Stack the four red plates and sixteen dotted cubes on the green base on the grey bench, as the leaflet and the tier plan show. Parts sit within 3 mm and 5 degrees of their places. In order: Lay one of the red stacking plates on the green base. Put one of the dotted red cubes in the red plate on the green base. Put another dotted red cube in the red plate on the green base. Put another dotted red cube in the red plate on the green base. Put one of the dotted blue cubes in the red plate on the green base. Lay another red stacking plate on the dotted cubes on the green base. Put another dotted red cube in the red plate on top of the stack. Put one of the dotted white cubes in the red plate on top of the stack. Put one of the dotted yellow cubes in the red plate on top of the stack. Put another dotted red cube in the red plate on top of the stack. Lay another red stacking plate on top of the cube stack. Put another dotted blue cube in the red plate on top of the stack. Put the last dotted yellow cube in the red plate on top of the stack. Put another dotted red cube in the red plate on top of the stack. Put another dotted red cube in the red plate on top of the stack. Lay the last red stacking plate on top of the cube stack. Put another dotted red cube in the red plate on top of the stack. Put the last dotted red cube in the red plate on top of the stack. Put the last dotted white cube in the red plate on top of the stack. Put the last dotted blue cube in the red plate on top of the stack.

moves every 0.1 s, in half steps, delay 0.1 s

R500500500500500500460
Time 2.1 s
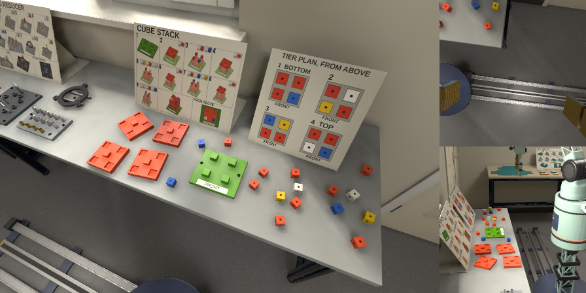C554 R592577232500600500593500462176e518400227

R486502509500500500460
R464502524500500500460
R442502542500498500460
R424502556500498500460
R415504562500498500460
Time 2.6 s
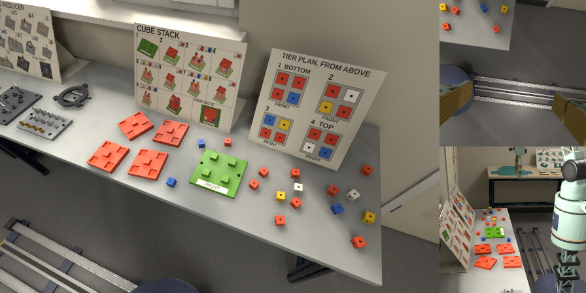C554 R581577240501600500593499463133e512397232

R413504562500498502460
R411506563500498502460
R411506563503498503460
R411504563503498503460
R413504560503496503460
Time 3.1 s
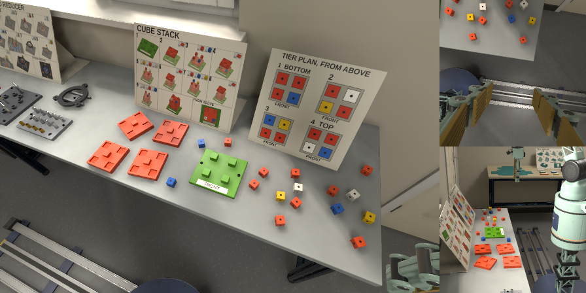C554 R557579257502600499593498464062e500391242

R413506562
R413506562
R413506562503498505500
R411504563
R411504563503498505500
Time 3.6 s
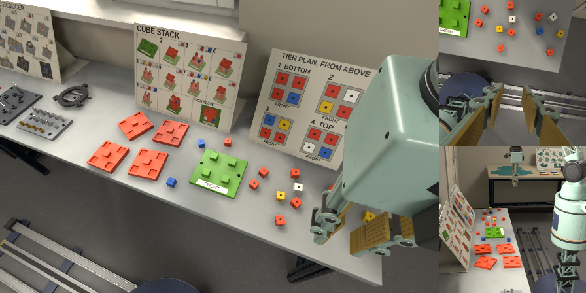C554 R533580275502600498594498466037e489388253

R411506563
R414506564503496505500
R414506564
R415504568505498505500
R417506570505498505500
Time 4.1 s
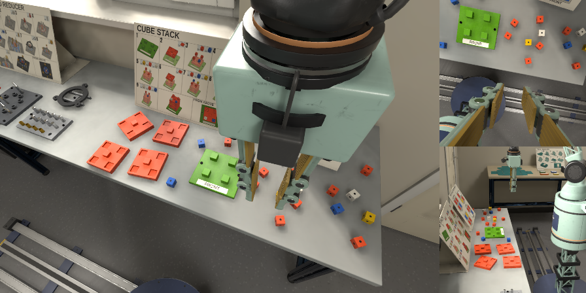C554 R510582293502600498595497468037e477387266

R417506570
R417506570503498505500
R414504566503496505500
R412504565
R409506563
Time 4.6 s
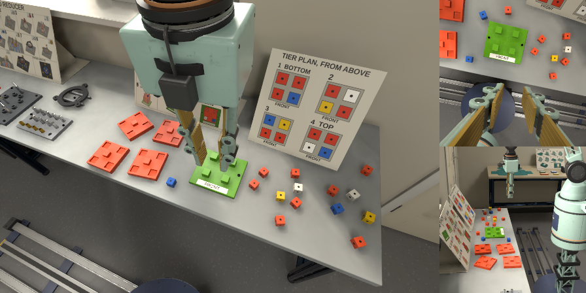C554 R487583311503600498595497470037e464388278

R407506560504498507500
R406506556
R406506556504498507500
R406506558
R409506561503498505500
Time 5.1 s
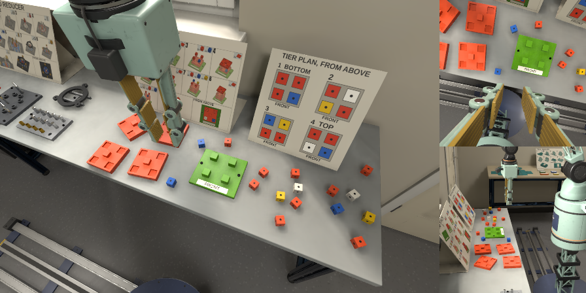C554 R462585327503600499596497472037e448389289

R411504563503496505500
R412506565
R415506562
R419506559502498508500
R434504545
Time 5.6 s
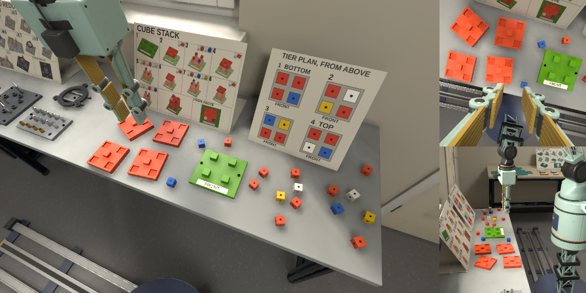C554 R439586344503600499596497474037e434393298

R452504533503498505500
R472502521
hold
hold
hold
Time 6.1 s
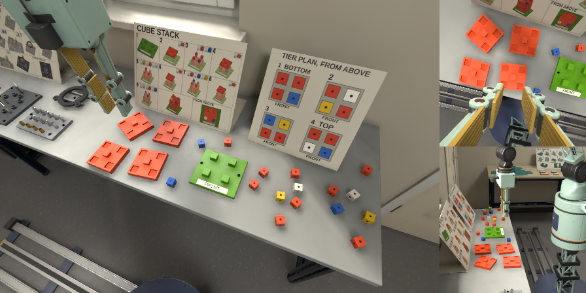C554 R433586348501600500597499475037e431394301

hold
R500504502
R500512502e502512500
R500522500e502524498
R500532500e501534496
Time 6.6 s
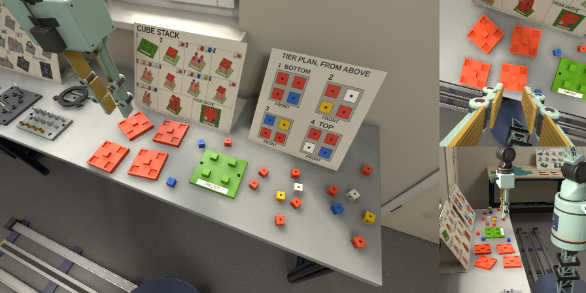C554 R432589349500600500597500474037e431397301

R500542500e500542500
R500552500e500548508
R500552500e500548510
R500544500e501542504
R500540500e500540500
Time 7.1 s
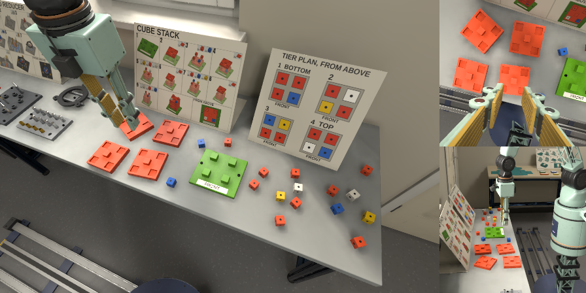C554 R432602349500600500597500474037e431409302

R500540500e500540500
R500540500e500540498
R500540498e500540498
R500542500e500542500
R500542500e500542500
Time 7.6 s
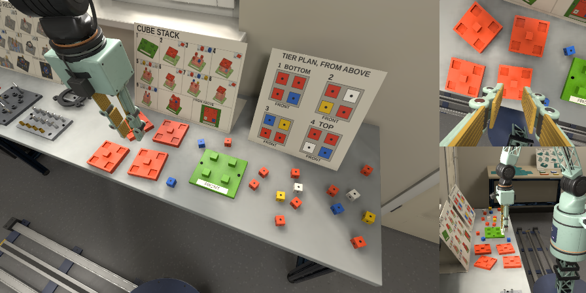C554 R432613349500600500597500474037e431420302

R500540500e500542500
R500540500e500540500
R500540500e500540498
R500540500e502540498
R500540500e500540498
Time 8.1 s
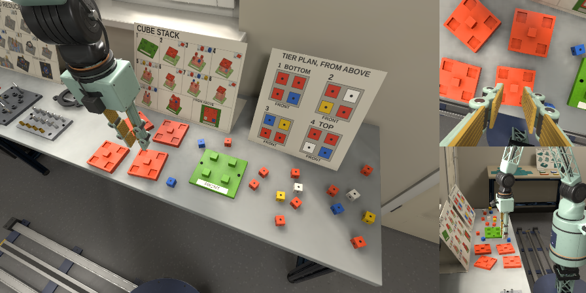C554 R432625349500600500597500474037e431432302

R500540500e500540498
R500538500e502540498
R500532500e500536492
R500524500e499528488
R500512500e500516492
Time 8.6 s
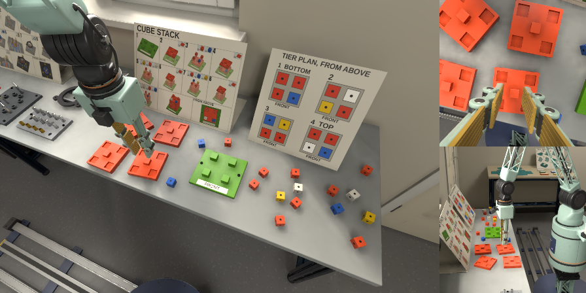C554 R432634349500600500597500474037e431442301

hold
hold
hold
hold
R500500498
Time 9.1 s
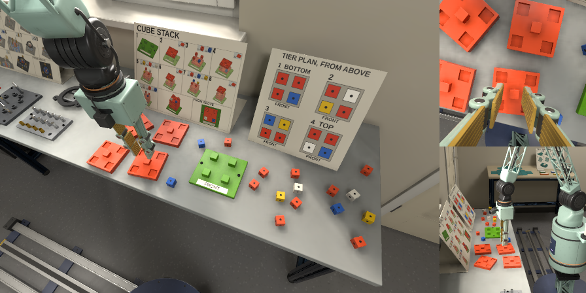C554 R432634349500600500597500474037e431442301

R500502492
R503506487500498500500
R503516487
R502524489
R501530496
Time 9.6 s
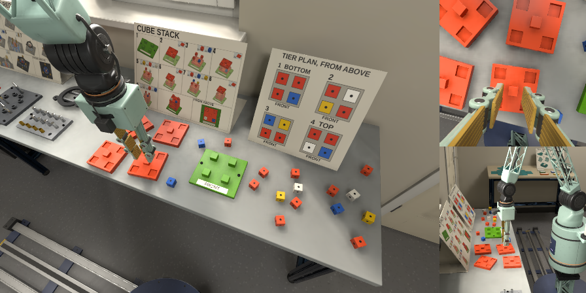C554 R433638346500600500597500475037e431443302

R500530500
R500522500
R500510498500500500476
R500504498
R500504500
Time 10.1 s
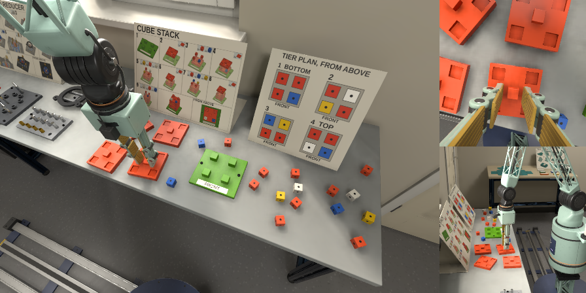C554 R433642346500600500597500475036e432446307

hold
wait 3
R500500500500500500492
hold
hold
R508478500
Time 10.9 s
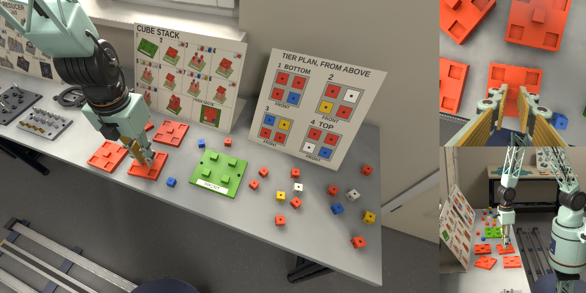C554 R433643346500600500597500475019e432446308

R520456498
R550448493500504500500
R578458493500506500500
R598472491498506500500
R604486489500508498500
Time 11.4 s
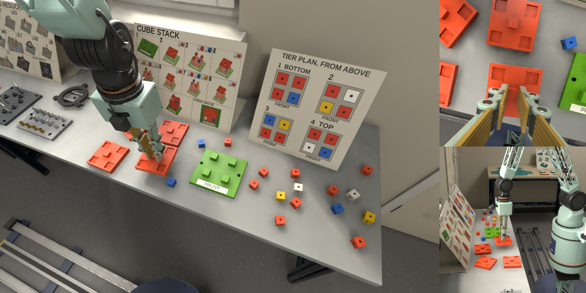C554 R449631344498600501596502472019e442440295

R607494491499508496500
R606494487499506494500
R606496487498508492500
R604498489499508494500
R598502491499506494500
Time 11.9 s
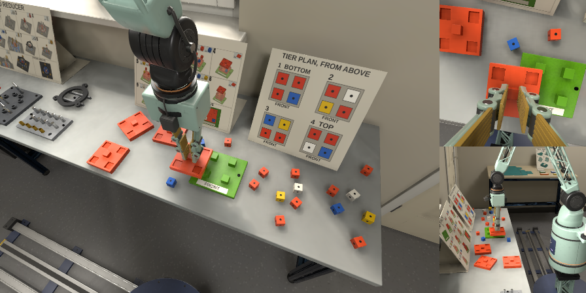C554 R477630341497600501594503466019e459440291

R586506489497506495500
R560512493
R536518496499502494500
R516514499
hold
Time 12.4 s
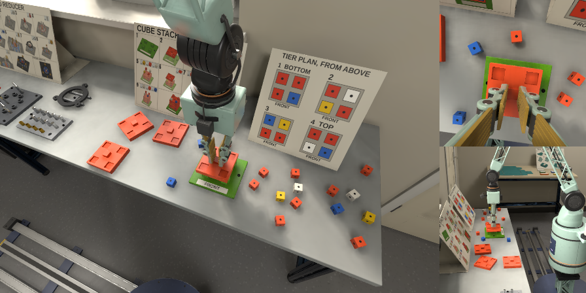C554 R492633339499600500593501463019e467443292

hold
R502502500
R506504499
R506508499
R504510499
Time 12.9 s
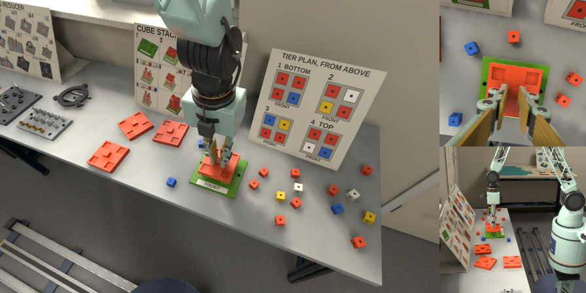C554 R493634339499600500593501463019e468443293

R502510500500500498500
R500508500
R500506500
R500508500
hold
hold
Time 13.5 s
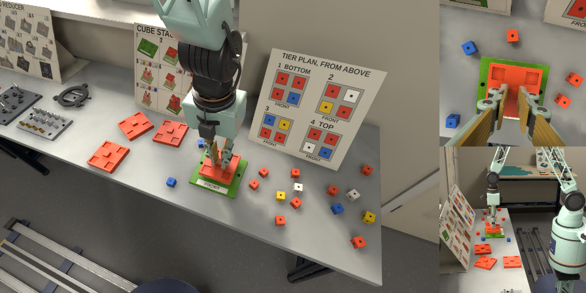C554 R493635339500600500593500463019e468444294

R500500500
R500492500
R500486498
R500486500
R500492500
R500496500
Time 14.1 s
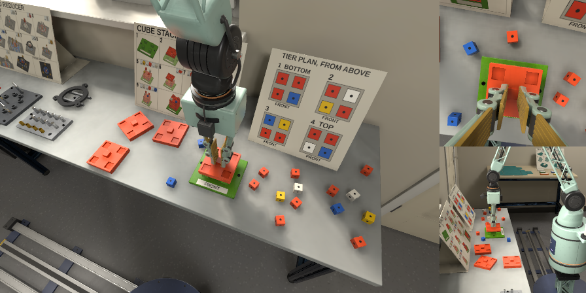C554 R493633339500600500593500463019e467443292

hold
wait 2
R498502500
R496506501
R496508501
R498510500
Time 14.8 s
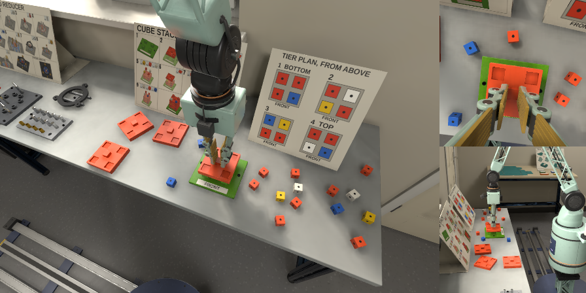C554 R492634339500600500593500463019e467443293

R500512500
R500512500
R500506500
R500504500
hold
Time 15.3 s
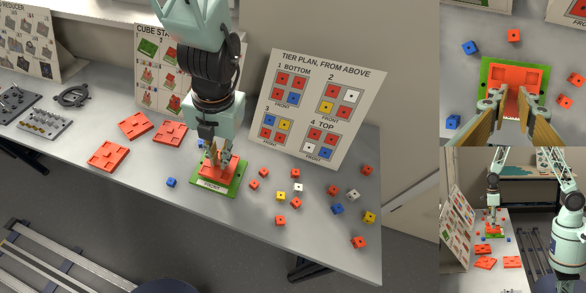C554 R492636339500600500593500463019e468445295

hold
R500502500500500500515
hold
hold
hold
R500496500
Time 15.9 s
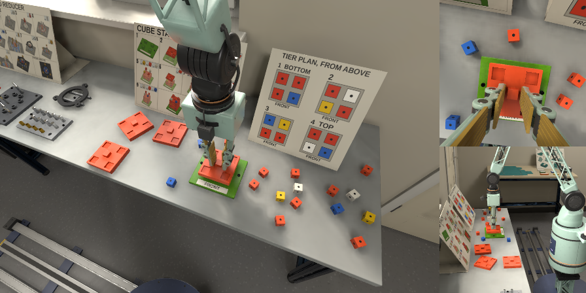C554 R492636339500600500593500463034e468445295

R501480504
R503466512500498500500
R508466537500490500500
R516478564500484500500
R520498580498480500500
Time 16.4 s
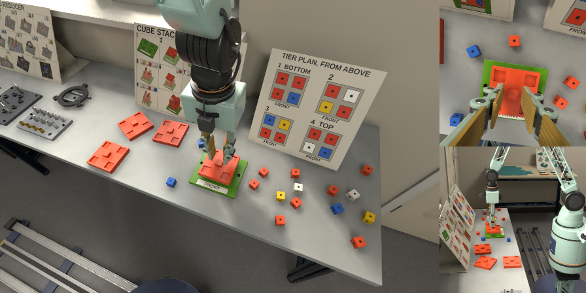C554 R494630344501600500595500467034e466443293

R519514584500480500500
R517526576500482502500
R515524560502484500500
R511524541504490499500
R505520521504494499500
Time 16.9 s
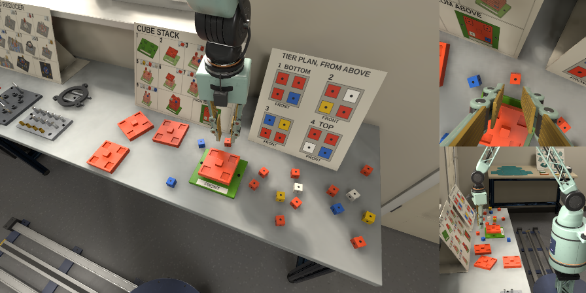C554 R498634364500600498599500483034e470452307

R502512510
hold
hold
hold
R502516500502502500500
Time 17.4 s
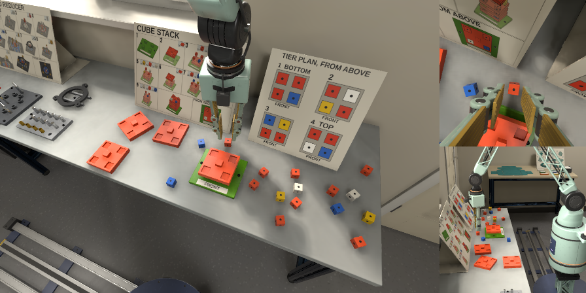C554 R499636365500600499599500485034e471453308

R502532502
R502538502500502500500
R500532500
R500520500
R500510500500500500479
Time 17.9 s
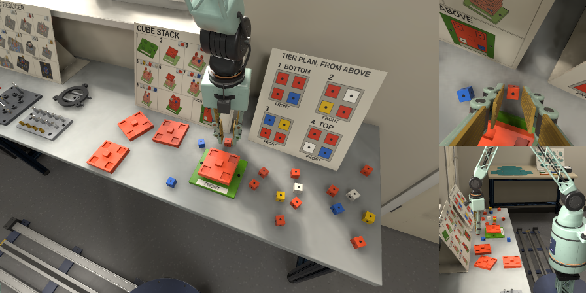C554 R499644366500600500599500484034e474457313

R500504498
hold
R500502500
hold
hold
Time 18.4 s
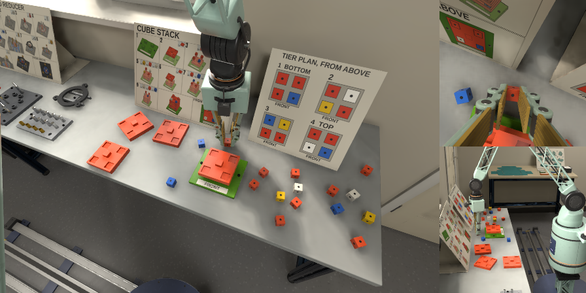C554 R499645366500600500599500484021e474458313

hold
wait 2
R500476498
R496450493502502500500
R482430473500510500500
R467432454500518500500
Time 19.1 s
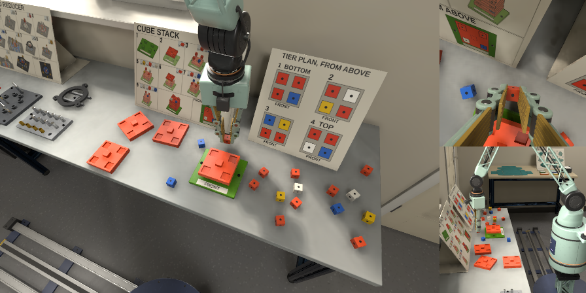C554 R498636363500600501598500480021e470451306

R458454440498524500500
R457484436498524502500
R467508452497518503500
R481514471497510503500
R494514489
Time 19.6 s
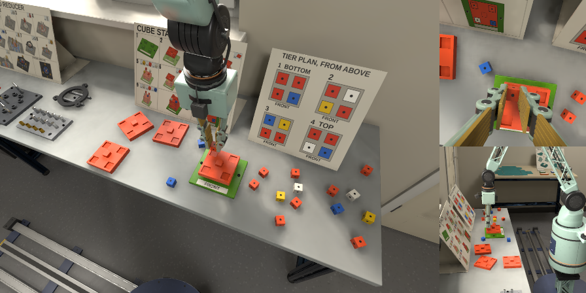C554 R488631350501600501593500463021e463444296

hold
hold
R500500502500502500500
hold
hold
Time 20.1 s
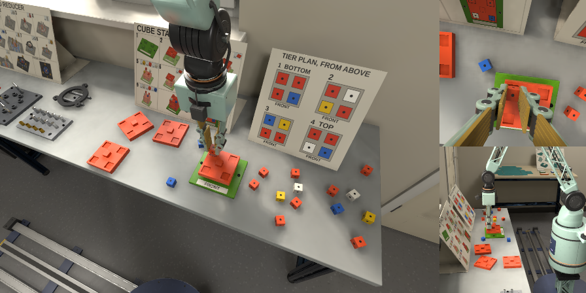C554 R488632349500600500593500462021e464444297

R500508500
R500516498
R500516500
R500512498
R500510500
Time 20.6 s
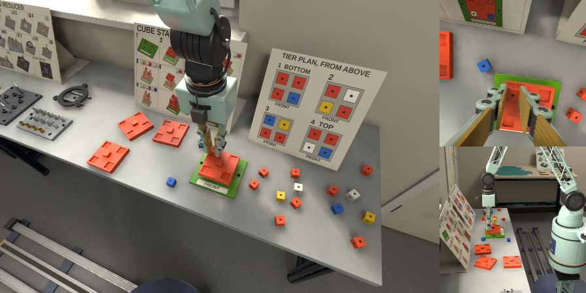C554 R488635349500600500593500462021e465446299

R500506500
hold
hold
R500500500500500500512
hold
hold
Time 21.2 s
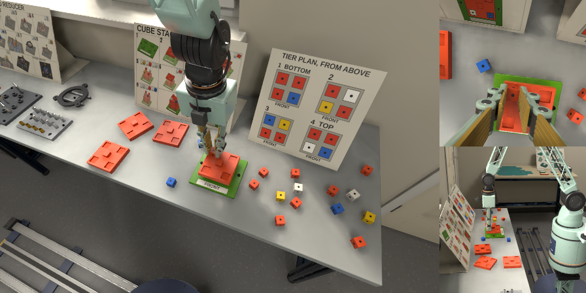C554 R488636349500600500593500462022e465446300

hold
hold
hold
R500488500
R500466500
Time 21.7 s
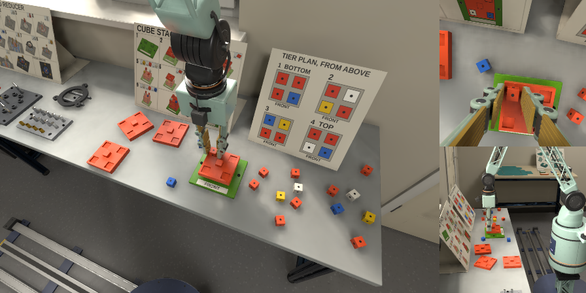C554 R488635349500600500593500462034e465446299

R512446489500506500500
R531436475500514500500
R552454458500520500497
R568490446498526500500
R577522442498528500500
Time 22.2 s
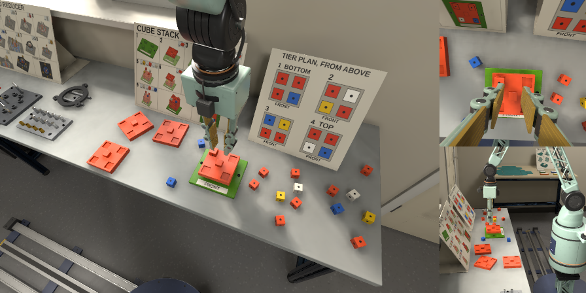C554 R498623341500600501586501449032e466439285

R577536440498528498500
R569540444498528498500
R563542449497524497500
R549538461497518497500
R529532475497512497500
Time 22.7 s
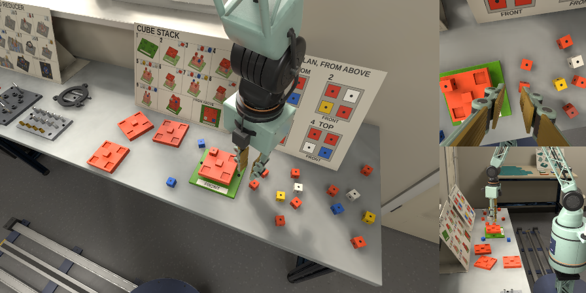C554 R515633327498600501572502431031e482444284

R515522486
R505510495497502497500
hold
hold
hold
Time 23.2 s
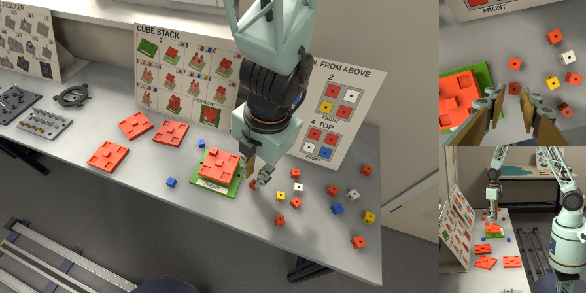C554 R518636325500600500570500429031e484446286

R502514500500496498500
R504530499500494500500
R504536501500496500500
R502532500
R500520500
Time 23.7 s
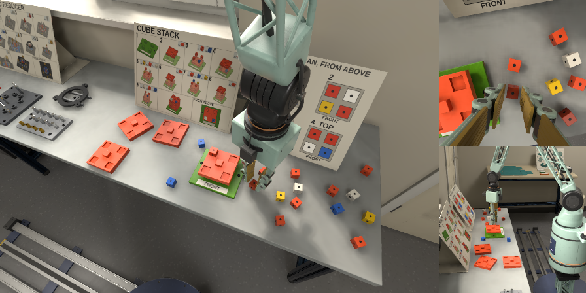C554 R518643325500600500572500431031e489450291

R500512500500500500483
R500504500
hold
R500502500
hold
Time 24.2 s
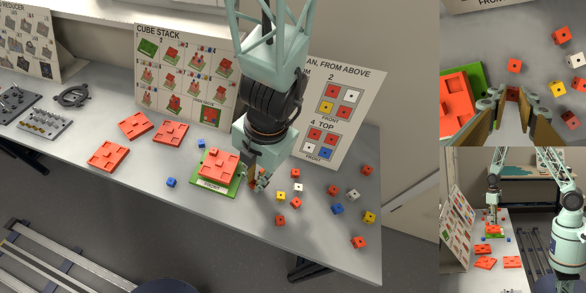C554 R518645325500600500572500431022e490451292

hold
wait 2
R498480502
R493458508500496500500
R478442523500486500500
R464446541500476500500
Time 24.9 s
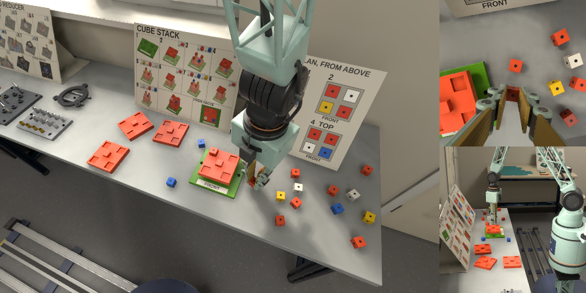C554 R517639326500600500574500433021e483446288

R454458549498470500500
R452474554500468502500
R456488551501470504500
R462496543503474503500
R474508530503482503500
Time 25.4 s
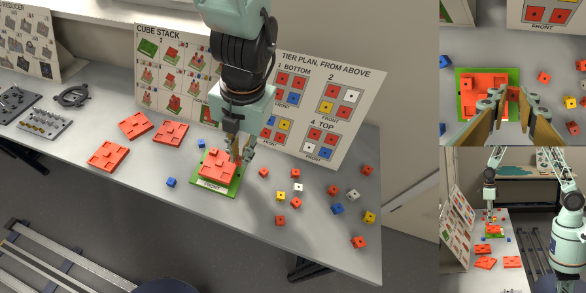C554 R505630340501600499590499456021e472444291

R485514516502490502500
R493512508
hold
hold
hold
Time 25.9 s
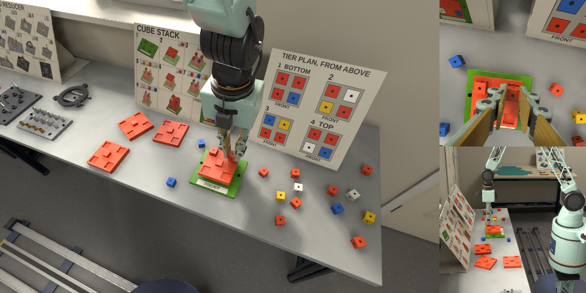C554 R503632343501600500592500462021e472445293

R500506500
R500514502500498500500
R500516502
R500514500
R500510500
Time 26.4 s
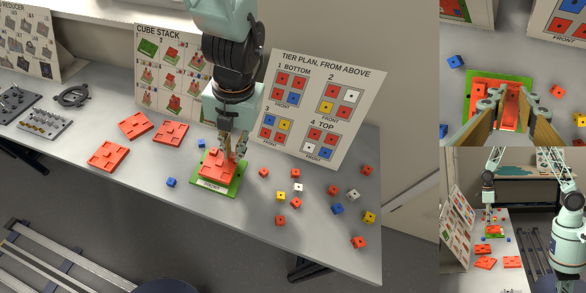C554 R503635343500600500593500463021e474446295

R500506500
hold
hold
R500500500498500500512
hold
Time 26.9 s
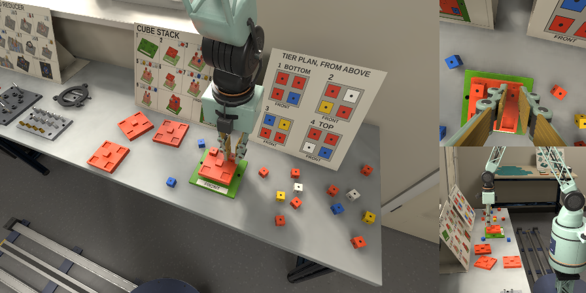C554 R503636343500600500593500462021e474447296

R500500500500500500500
R500500500
hold
hold
R500488500
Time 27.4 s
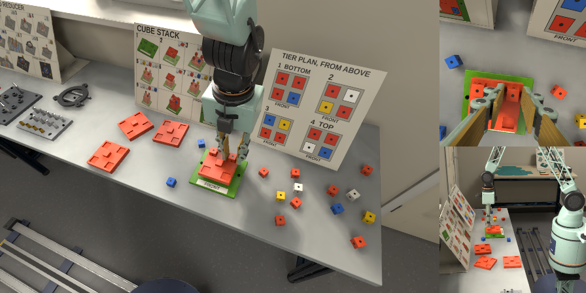C554 R503636343500600500593500462034e474447296

R502466500
R509446496500506500500
R525438492500514500500
R540454487500522502503
R551488482498530502500
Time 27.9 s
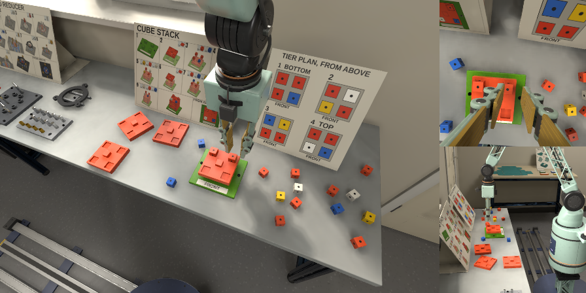C554 R508623342500600501589500454034e471441286

R559520481498534500500
R561536480498534498500
R557540479500532498500
R551542482500530498500
R540538487499524496500
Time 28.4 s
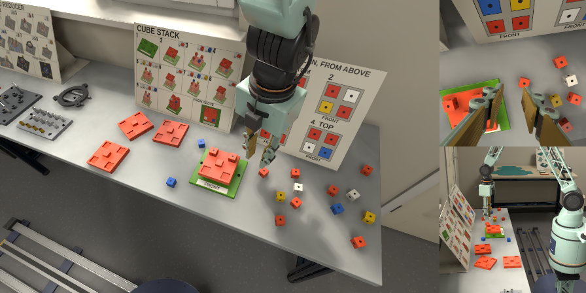C554 R523631337499600500570501429037e484447288

R525532492499514496500
R514522497500506498500
R506510499500502498500
hold
hold
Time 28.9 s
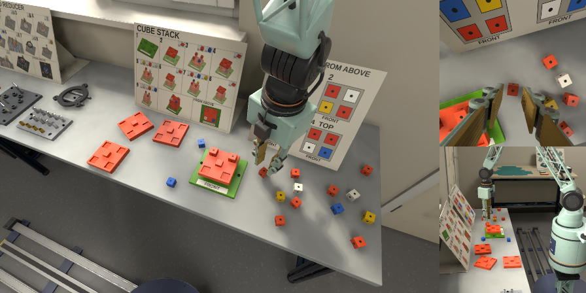C554 R527636336499600500565500424037e489450291

hold
R498516498
R498530498500498500500
R500536500
R500530500500498500500
